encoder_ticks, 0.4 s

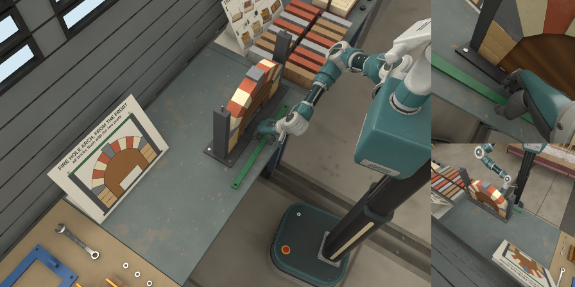R joints 42 42 -93 114 3 -76 97, 411 -82 41, 0 0 -100, 99 -12 0, 36, tips 15 21 124, 24 72 125, 6 72 125, -10 40 66, -21 39 59. Torso joints 884. Base. Camera 263 738 1369, 21 -47 -86, -91 -42 1
2525,2529,988,3345,2083,1184,3149,36,15,21,124,24,72,125,6,72,125,-10,40,66,-21,39,59,884,0,0,2048

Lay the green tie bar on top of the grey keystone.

2519,2528,987,3324,2077,1209,3147,36,15,21,124,24,72,125,6,72,125,-10,40,67,-21,39,59,884,0,0,2048
